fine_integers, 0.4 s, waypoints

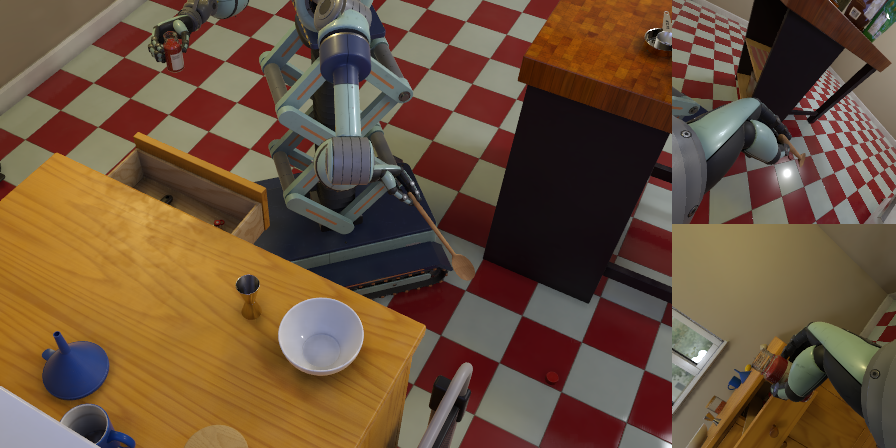R 425 -12 929, 0 100 -1, 100 0 5, 36, tips 15 21 124, 21 72 125, 4 72 126, -12 72 122. L -74 413 678, -41 76 -51, 79 58 22, 2, tips 14 -47 121, 23 -68 129, 4 -60 127, -10 -43 56. Camera 441 1560 2081, -17 -62 -77, -96 27 0
42527,-1232,92905,-11855,-12532,-12402,3613,1499,2080,12417,2083,7203,12501,407,7183,12551,-1249,7170,12169,-7365,41329,67760,-8740,-20291,-7794,223,1378,-4708,12137,2263,-6824,12870,403,-6038,12726,-1010,-4332,5552

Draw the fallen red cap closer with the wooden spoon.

42448,-1259,92957,-11863,-12485,-12386,2099,1573,4375,11817,2115,6196,12325,388,6405,12300,-1214,6780,12060,-14996,44000,62254,-9020,-20562,-6220,0,1732,-5101,12055,2123,-5837,12743,370,-5762,12501,-1007,-4288,5590
